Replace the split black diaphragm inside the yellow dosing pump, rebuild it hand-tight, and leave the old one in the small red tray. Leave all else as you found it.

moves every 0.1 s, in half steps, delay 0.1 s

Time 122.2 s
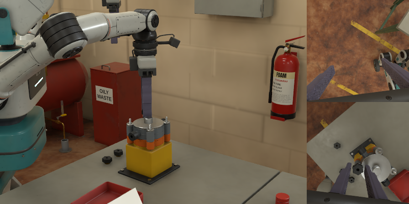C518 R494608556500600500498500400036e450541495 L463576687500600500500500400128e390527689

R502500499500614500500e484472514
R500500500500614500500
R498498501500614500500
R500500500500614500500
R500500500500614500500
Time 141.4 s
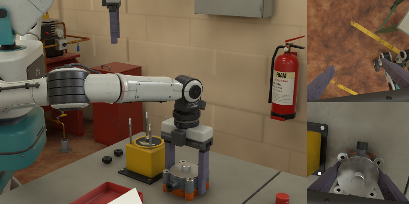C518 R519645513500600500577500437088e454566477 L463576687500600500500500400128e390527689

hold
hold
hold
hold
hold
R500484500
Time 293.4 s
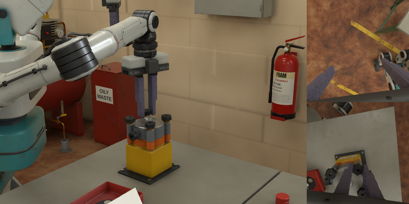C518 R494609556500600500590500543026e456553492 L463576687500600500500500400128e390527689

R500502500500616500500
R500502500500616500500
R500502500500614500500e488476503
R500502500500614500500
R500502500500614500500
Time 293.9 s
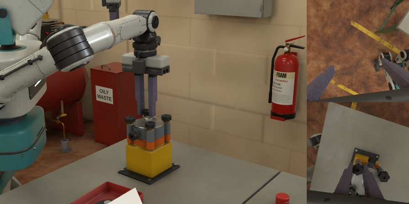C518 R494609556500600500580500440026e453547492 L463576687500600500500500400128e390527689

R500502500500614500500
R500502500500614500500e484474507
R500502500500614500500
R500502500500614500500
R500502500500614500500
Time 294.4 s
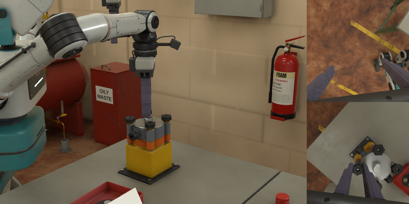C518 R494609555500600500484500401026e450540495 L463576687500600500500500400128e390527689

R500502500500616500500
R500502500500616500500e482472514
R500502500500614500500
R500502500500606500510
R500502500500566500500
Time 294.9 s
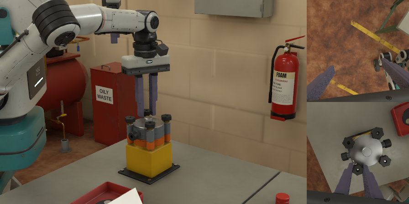C518 R494609555500600500405500469026e446534498 L463576687500600500500500400128e390527689

hold
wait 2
R500498500500500500500
hold
hold
R500500500500452500500
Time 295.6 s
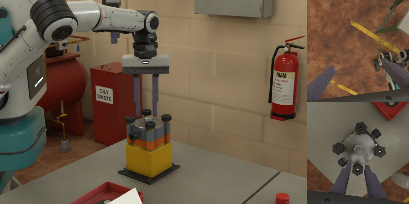C518 R494609555500600500400500498036e445532499 L463576687500600500500500400128e390527689

R500500500500402500500
R500500500500386500500
R500500500500386500500e513522485
R500500500500386500500
R500502500500386500500
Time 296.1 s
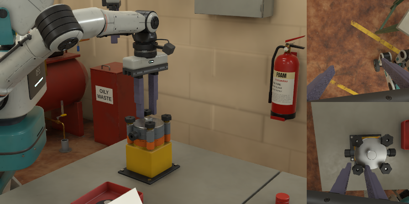C518 R494609555500600500432500427036e448537496 L463576687500600500500500400128e390527689

R500502500502386499500
R500500500502386499500
R500500500500386500500e508518494
R500500500500386500500
R500500500500386500500
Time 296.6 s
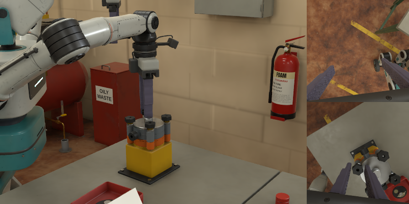C518 R494609555500600500533500406036e452544493 L463576687500600500500500400128e390527689

R500500500500386500500
R500500500500386500500
R500500500500386500500e507516497
R500500500500386500500
R500500500500386500500
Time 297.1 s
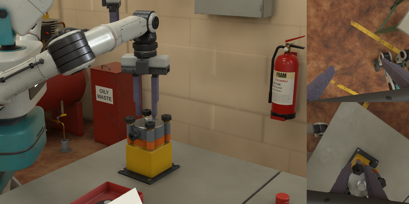C518 R494609555500600500599500486036e455550492 L463576687500600500500500400128e390527689

R500502500500386500500
R501500502500386500500
R500500500500386500500e504510498
R500500500500386500500
R500500500499386498500
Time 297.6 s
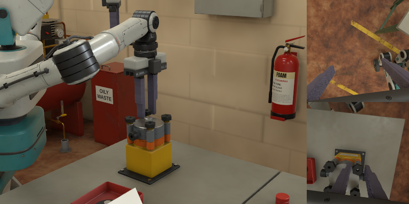C518 R494609555500600500559500581036e457555491 L463576687500600500500500400128e390527689

R500500500500384500500
R500500500500384500500
R500500500500394500464
R500502500500434500500
hold
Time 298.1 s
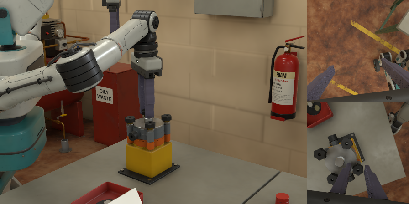C518 R494609555500600501457499590036e459560491 L463576687500600500500500400128e390527689

R500500500
hold
R500500500497500499500
R500500500497508499500
R500500500500548500500e496486500
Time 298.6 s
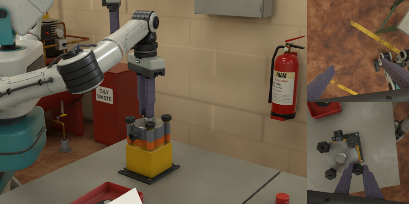C518 R494609555500600500449500586026e459560491 L463576687500600500500500400128e390527689

R500500500500592500500
R500500500500612500500
R500500500500614500500
R500500500500614500500
R500500500500614500500e492480501
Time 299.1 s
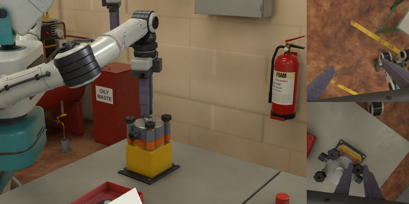C518 R494609555500600500535500594026e458557491 L463576687500600500500500400128e390527689

R500500500500614500500
R500500500500614500500
R500500500501614502500
R500500500501616502500e490478502
R500500500500616500500
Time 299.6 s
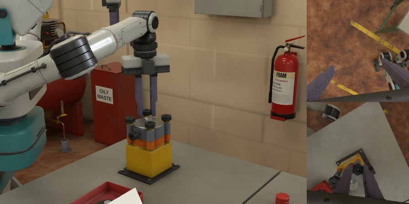C518 R494609555500600500599500512026e456552491 L463576687500600500500500400128e390527689

R500500500500614500500
R500500500501614502500
R500500500500614500500e489478505
R500500500500614500500
R500500500500614500500
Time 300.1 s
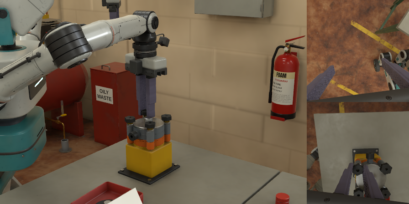C518 R494609555500600500557500418026e453546493 L463576687500600500500500400128e390527689

R500500500500614500500e485474506
R500500500500616500500
R500500500500616500500
R500500500500614500500
R500500500500614500500
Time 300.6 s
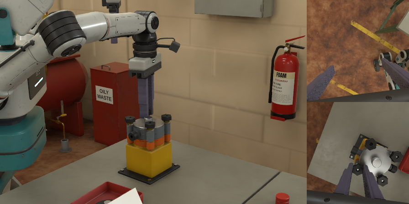C518 R494609555500600500453500412026e450540495 L463576687500600500500500400128e390527689

R500500500500614500500e482472514
R500500500500614500500
R500500500500606500510
R500500500500566500500
hold
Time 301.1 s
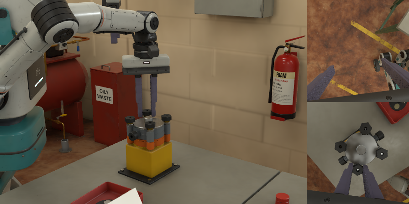C518 R494609556500600500400500494026e445533499 L463576687500600500500500400128e390527689

R500500500500504500500
hold
R500500500
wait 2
R500500500500450500500
R500500500500402500500
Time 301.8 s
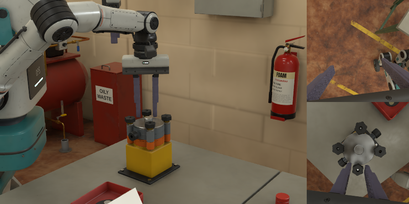C518 R494610555500600500400500498036e445532499 L463576687500600500500500400128e390527689

R501500497500388500500
R500500500500386500500e514522487
R500500500500386500500
R500500500500386500500
R500502500500386500500
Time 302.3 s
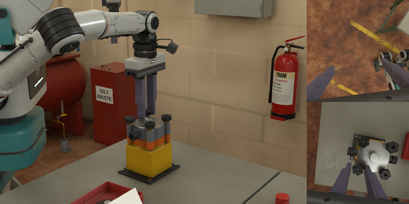C518 R494609555500600500449500414036e449539495 L463576687500600500500500400128e390527689

R500500500500386500500
R500500500500386500500e509520491
R500500500502386499500
R500502500500384500500
R502500499500386500500
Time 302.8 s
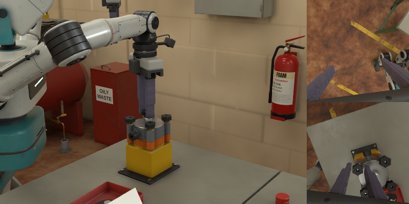C518 R494609555500600500552500415036e453546492 L463576687500600500500500400128e390527689

R500500500500386500500e507516497
R500500500500386500500
R500500500500386500500
R500500500500386500500
R500500500500386500500e506514499
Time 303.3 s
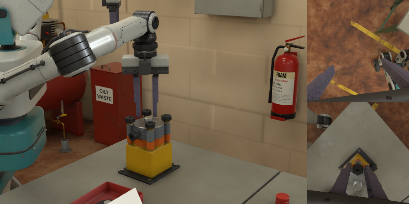C518 R494609555500600500600500507036e455552491 L463576687500600500500500400128e390527689

R500500500500386500500
R500500500500386500500
R500502500500386500500
R500500500500384500500
R498500501500384500500e505510502
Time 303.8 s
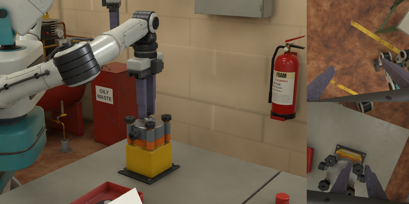C518 R494609555500600500540500592036e457557491 L463576687500600500500500400128e390527689

R500500500499386498500
R500502500499394498464
R500500500500434500500
hold
R500500500
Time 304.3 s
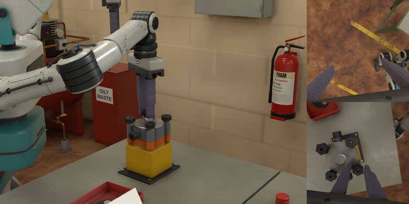C518 R494610555500600501449500586027e459560491 L463576687500600500500500400128e390527689

R500500500498508501500
R500500500498548501500
R500500500500592500500
R500500500500610500500e493482499
R500500500500612500500
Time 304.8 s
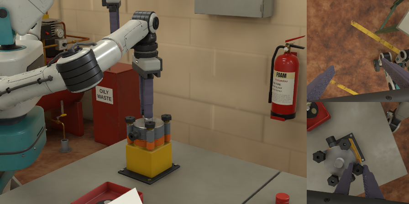C518 R494610555500600500482500598026e458559491 L463576687500600500500500400128e390527689

R500500500500614500500
R500500500500614500500
R500500500500614500500e492480501
R500500500500614500500
R500500500500614500500
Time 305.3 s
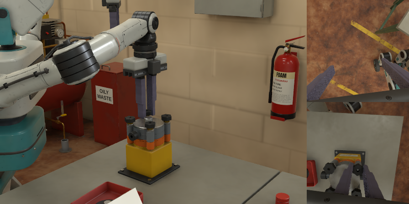C518 R494610556500600500578500562026e457554491 L463576687500600500500500400128e390527689

R500500500500612500500
R500500500500612500500e490478502
R500500500500614500500
R500500500501614502500
R500500500501614502500
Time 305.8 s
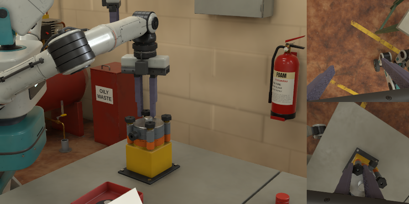C518 R494610556500600500592500461026e454549492 L463576687500600500500500400128e390527689

R500500500500614500500e487476506
R500500500500614500500
R500500500500614500500
R500500500500614500500
R500500500500614500500e484472509
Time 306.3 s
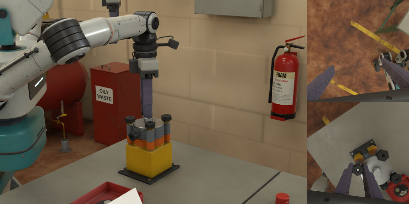C518 R494610555500600500508500400026e452543494 L463576687500600500500500400128e390527689

R500500500500614500500
R500500500500612500500
R500500500500608500500
R500500500500590500500
R500500500500566500500
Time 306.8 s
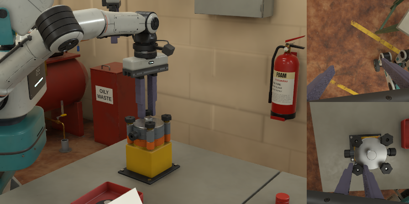C518 R494610555500600500417500444026e448537496 L463576687500600500500500400128e390527689

R500500500500536500500
hold
hold
R500500500500504500516
hold
hold
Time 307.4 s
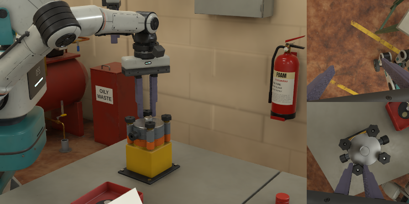C518 R494610555500600500404500471026e447535497 L463576687500600500500500400128e390527689

hold
hold
hold
hold
hold
R500486500
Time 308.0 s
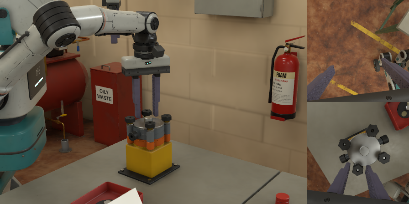C518 R494610555500600500404500472042e447535497 L463576687500600500500500400128e390527689

R499470498500496500538
R501446493500478500500
R505428482500456500540
R509436461500436500540e489494481
R511454441500424500540
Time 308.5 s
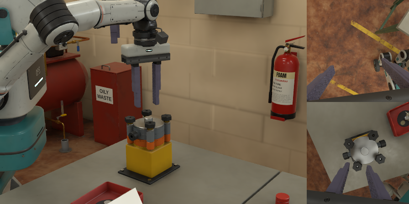C518 R494599554500600500410500456056e445533497 L463576687500600500500500400128e390527689

R513468426500424500522
R515478421500432500500
R512486438500450500500
R507490462497468499500
R503494483497486499500
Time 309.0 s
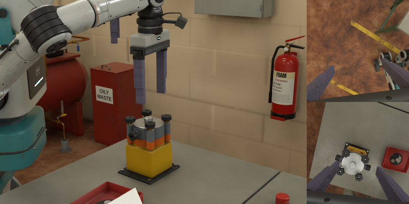C518 R498590535500600501454501411100e443536485 L463576687500600500500500400128e390527689

hold
R500500500500500500500
hold
hold
hold
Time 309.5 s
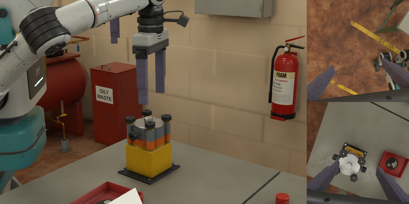C518 R498589533500600500460500408100e443537485 L463576687500600500500500400128e390527689

hold
hold
hold
hold
hold
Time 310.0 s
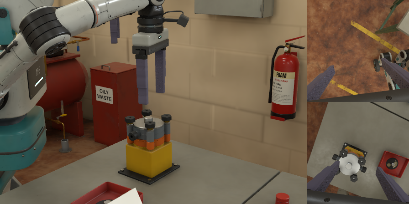C518 R498589533500600500460500409100e443537485 L463576687500600500500500400128e390527689

done
